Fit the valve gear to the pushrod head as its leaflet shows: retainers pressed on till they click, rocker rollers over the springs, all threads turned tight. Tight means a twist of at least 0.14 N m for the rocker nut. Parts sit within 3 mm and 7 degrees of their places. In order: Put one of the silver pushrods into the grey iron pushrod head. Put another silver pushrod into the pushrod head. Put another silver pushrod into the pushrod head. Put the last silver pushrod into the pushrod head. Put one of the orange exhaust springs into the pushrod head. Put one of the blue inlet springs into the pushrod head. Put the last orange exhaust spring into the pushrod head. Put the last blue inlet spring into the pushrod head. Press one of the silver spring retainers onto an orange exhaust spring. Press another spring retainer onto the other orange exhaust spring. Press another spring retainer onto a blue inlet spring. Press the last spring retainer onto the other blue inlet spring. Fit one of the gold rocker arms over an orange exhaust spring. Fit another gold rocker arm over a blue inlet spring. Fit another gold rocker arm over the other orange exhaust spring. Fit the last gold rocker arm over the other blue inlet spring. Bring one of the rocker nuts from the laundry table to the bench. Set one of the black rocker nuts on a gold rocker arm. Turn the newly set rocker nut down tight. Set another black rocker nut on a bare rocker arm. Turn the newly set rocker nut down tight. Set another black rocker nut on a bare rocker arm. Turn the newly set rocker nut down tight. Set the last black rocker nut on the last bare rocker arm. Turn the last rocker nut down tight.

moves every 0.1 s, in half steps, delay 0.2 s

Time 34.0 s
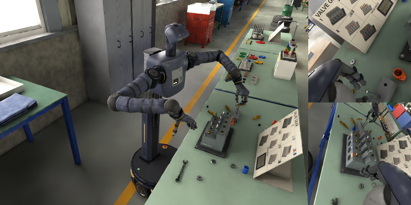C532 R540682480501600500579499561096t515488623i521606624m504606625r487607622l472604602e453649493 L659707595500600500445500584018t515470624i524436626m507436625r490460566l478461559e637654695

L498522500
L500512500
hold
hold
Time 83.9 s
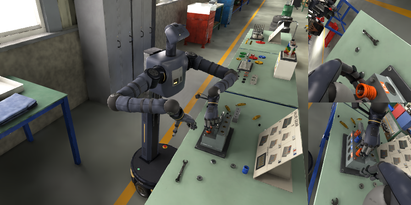C532 R540682480500600500579499561096t515488623i521606624m504606625r487607622l472604602e453649493 L589707520521597489545500589023t515473624i524434625m507436625r490458556l478458551e639661609

hold
hold
hold
Rr500499500 Lt502491498r500499499
Ri501500500m501500500r500480501l501492504
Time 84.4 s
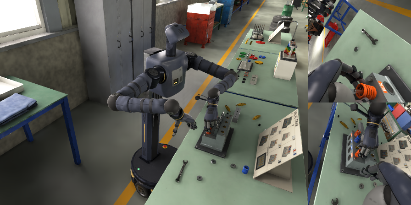C532 R540682480501600500579499561096t515488623i521606624m504606625r487607622l472604602e453649493 L589709520521597489545500589023t514473624i524434625m507436625r490458556l478458551e639662610

Ri502500500r501448487l503463506
Rm502500500r502437457l507439486
Ri502500500r502456447l506445457
Rr502484459l505472452
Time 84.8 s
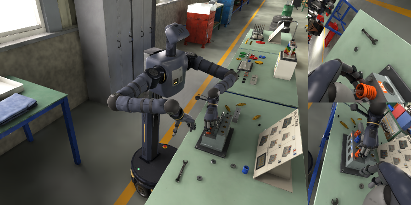C532 R540682480500600500579499561096t515488623i523605624m505606625r488556608l474567608e453649493 L589709520521597489545500589023t515473624i524434625m507436625r490457556l478458551e639662610

Rr501498486l501496471
Rr500500498l500501491
R502500500t500504501i500493501m500496500r500501497l500500497 Lt502493499i500504499m500502499
R519508496498502500500t500512501i500485501m500488500 Lt501498500i500502500m500501500
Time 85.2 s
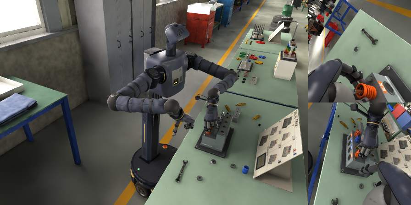C532 R540682480501600500579499561096t515488623i524605624m506606625r490539569l479539561e453649493 L589709520521597489545500589023t515473624i524434625m507436625r490457556l478458551e639662610

R537516492496504500500t500511501i500486501m500488500l500500499 Lt500501500i500499500m500499500
R558524491496506498500t500513500i500489500m500488500r500500499 Lt500502500i500498500m500498500
R576530489497508496500t500512500i500489500m500488500 L500498500t500503500i500496500m500496500
R590534487495510495500t500513500i500489500m500488500 L500478500t500504500i500495500m500495500
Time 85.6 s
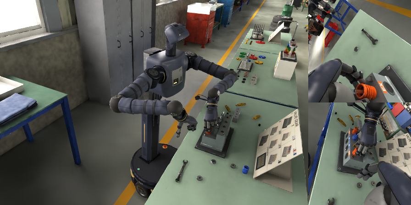C532 R546684478501600499580500560079t515499624i524591626m506595625r490541566l479539559e456650492 L589709520521597489545500589025t514475625i524433626m507435625r490457556l478458551e639662610

R599538484493510495500t500514500i500489500m500488500 L502454502m500494500r500502504l501502503
R603540484493512495500t500511500i500495500m500489500 L505432509r500501503l500501503
R605542484491512495500t500503500i500495500m500495500 L514418520r500502507l500501504
R605540484491512495500t500502500m500495500e582524488 L534432548502500504500t501500500r500501504l500501502
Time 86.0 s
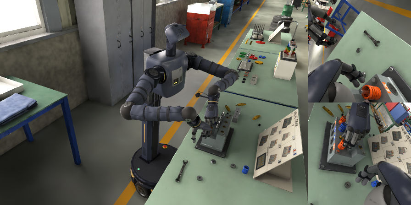C532 R566692475504600495584500554050t515514624i524578626m506581625r490540566l479539559e470657486 L589703520521597489545500589034t514478624i524428626m507429625r490458557l478459553e639660610

R605540484493512495500m500499500e584518492 L555458579503500506500l501502504
R607540485491512495500t500511499i499494499m500494499r500500498l500500499 L567476597503500506500r500500502
R606540487491512495500t500502500i500498500m500498500r500499500l501500500 L570488601503502506500r500500502l501501503e534494621
R605540484491510495500i500501500m501500500 L568492601505502507500r500500502
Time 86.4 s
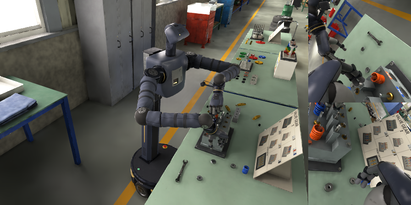C532 R589702471506599489589500546042t515518624i524575626m506575625r490540566l479539559e489663483 L598690533519598490545501589036t515479624i524428626m507428625r490460562l478461557e645653620

R603540482491510495500m500502500r500500501l500500501 L567492599505500507500r500500502l500500502
R603540482490512497500 L569494599505500507500r500500502l500500501
R601540484490512497500 L570492601505500507500
R590536487493510495500 L570492603505500507500
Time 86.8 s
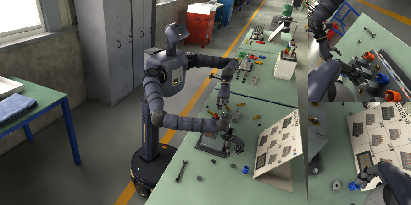C532 R613711467507598483592500539039t515520624i524574626m506574625r490540566l479539560e510667485 L613688555514599492546501589036t515479624i524428626m507428625r490460565l479461559e651652647

R572534488492508497500 L568494601503502506500
R543534491494506497500 L567492599503502506500e467488609
R517532494e521506513 L569492599505500507500e464484598
R503520494 L569490599505500507500
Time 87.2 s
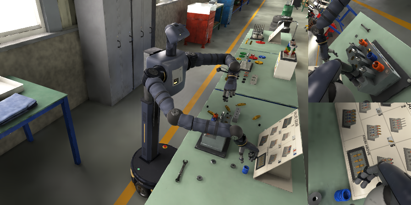C532 R631719464507597478595501532040t515519624i524575626m506574625r490540566l478539560e531669492 L628686577509599494546501589036t515479624i524428626m507428625r490460566l479461560e647652674

L569492599505500507500
L570494601505500507500
L569492599505500507500
R500500500 L562492588503500504500
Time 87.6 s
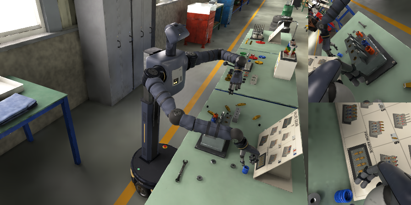C532 R632723464508597477595500531040t515519624i524575626m506574625r490540566l478539560e534670494 L643684599504600497546501589036t515479624i524428626m507428625r490460566l479461560e638649694

L553494575503502504500
L539496557
L529498540504500502500
L515498522
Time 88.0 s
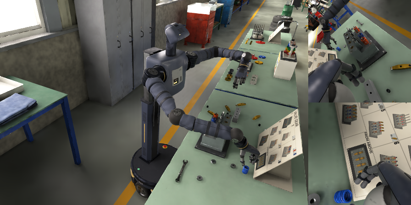C532 R632723464508597477595500531040t515519624i524575626m506574625r490540566l478539560e533670494 L656682618501600499547501588036t515479624i524428626m507428625r490460566l479461560e631647704

hold
hold
hold
hold
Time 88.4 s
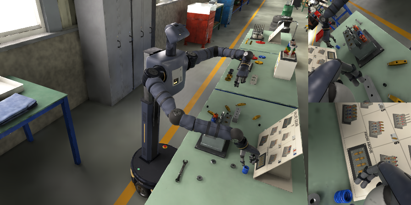C532 R632723464508597477595500531040t515519624i524575626m506574625r490540566l478539560e533670494 L659682622500600500547500588036t515479624i524428626m507428625r490460566l479461560e630647705

hold
L500500498
hold
hold
hold
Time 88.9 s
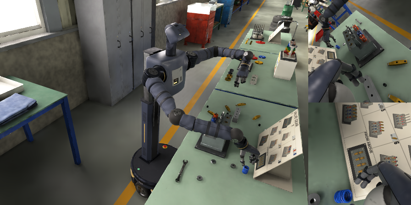C532 R632723464508597477595500531040t515519624i524575626m506574625r490540566l478539560e533670494 L659682622500600500547500588036t515479624i524428626m507428625r490460566l479461560e630647705

R500514498
R500528498
R500532498
R500528498498502500500
R500526500
